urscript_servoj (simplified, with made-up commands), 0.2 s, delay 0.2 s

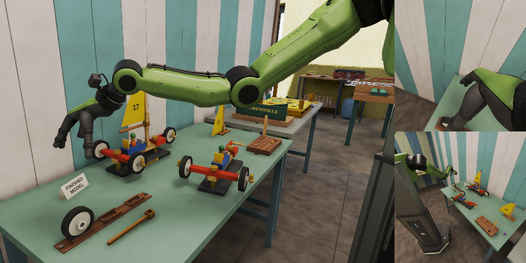R joints 43 20 57 -60 58, 716 -391 252, 33 21 -92, 53 -85 0, 96, tips 15 -12 123, 23 105 125, 6 107 125, -10 40 66. Torso joints 813. Base. Camera 703 266 493, -42 -86 -31, -90 43 3
servoj([0.7422, 0.3546, 0.9882, -1.0542, 1.0036])
rq_move(0)
set_thumb([0.015, -0.012, 0.123])
set_index([0.023, 0.105, 0.125])
set_middle([0.006, 0.107, 0.125])
set_ring([-0.010, 0.040, 0.066])
set_torso([0.813])
set_base([0.000, 0.000, 0.0000])

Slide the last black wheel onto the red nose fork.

servoj([0.7405, 0.3535, 0.9882, -1.0523, 1.0042])
set_index([0.024, 0.105, 0.124])
set_middle([0.007, 0.107, 0.125])
set_ring([-0.010, 0.040, 0.067])
set_torso([0.769])
set_base([0.000, 0.000, -0.0001])
